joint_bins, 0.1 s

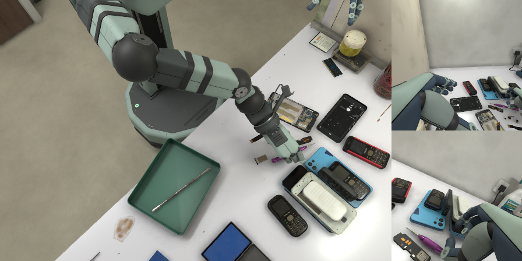R joints 102 18 52 81 32 34 -1, 678 -93 38, 36 29 -89, 89 -38 24, 12, tips 14 22 91, 15 57 92, 5 37 62, -9 34 56. L joints 141 59 47 121 29 7 4, 533 156 239, 19 -73 -66, -97 -26 1, 81, tips 13 10 103, 18 -89 104, 3 -89 105, -11 -90 102. Torso joints 623. Camera 725 -434 803, -34 25 -91, 70 71 -7

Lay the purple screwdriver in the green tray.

126 125 128 123 130 126 128 38 128 128 128 128 128 128 128 128 128 128 128 128 128 128 128 128 128 128 128 255 128 128 128 128 128 128 128 128 128 128 128 128 128
